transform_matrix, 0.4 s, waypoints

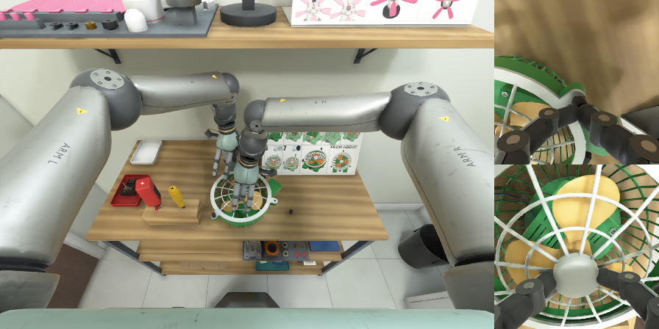R 493 20 121, -4 16 -99, -100 0 4, 32, tips 0 -26 144, 23 78 145, 0 24 145, -23 78 145. L 617 56 130, -11 -8 -99, 89 -46 -6, 0, tips 0 10 145, 23 -95 135, 0 -4 145, -23 -96 135. Base. Head 0 50. Camera 126 -1 697, 64 0 -77, 0 -100 0
right matrix: -0.007 -0.999 -0.038 0.493 -0.987 0.000 0.160 0.020 -0.160 0.039 -0.986 0.121; gripper: 0.032; thumb: 0.000 -0.026 0.144; index: 0.023 0.078 0.145; middle: 0.000 0.024 0.145; ring: -0.023 0.078 0.145
left matrix: 0.448 0.888 -0.106 0.617 0.886 -0.457 -0.076 0.056 -0.116 -0.060 -0.991 0.130; gripper: 0.000; thumb: 0.000 0.010 0.145; index: 0.023 -0.095 0.135; middle: 0.000 -0.004 0.145; ring: -0.023 -0.096 0.135
base: 0.000 0.000 0.000
head: 0.001 0.874

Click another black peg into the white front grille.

right matrix: -0.002 -0.999 -0.041 0.492 -0.988 -0.004 0.152 0.019 -0.152 0.041 -0.987 0.104; gripper: 0.017; thumb: 0.000 0.005 0.131; index: 0.023 0.077 0.145; middle: 0.000 -0.023 0.119; ring: -0.023 0.078 0.144
left matrix: 0.449 0.886 -0.118 0.615 0.886 -0.458 -0.071 0.056 -0.117 -0.073 -0.990 0.110; thumb: 0.000 0.002 0.143; index: 0.023 -0.096 0.135; middle: 0.000 0.004 0.143; ring: -0.023 -0.098 0.133
